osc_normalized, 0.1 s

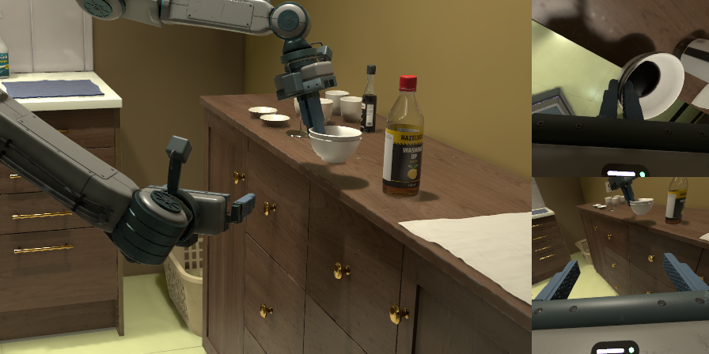R 580 140 89, -18 98 -11, 98 18 -1, 110. L 550 612 88, 33 -10 -94, 90 -27 35, 6. Camera 1150 -890 447, -41 87 -27, 90 43 3

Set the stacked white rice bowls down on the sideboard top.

[0.000, 0.000, 0.000, 0.000, 0.000, 0.000, -1.00, 0.008, 0.126, -0.028, -0.002, -0.001, 0.033, 1.00]
